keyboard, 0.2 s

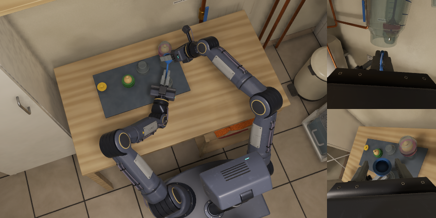R 5 1394 728, -68 70 19, 63 43 65, 66. L -3 1481 684, 18 -9 98, -98 0 18, 7. Base. Camera 1659, -1 95 33, 100 1 0

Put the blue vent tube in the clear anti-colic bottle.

R> x23 L> x7
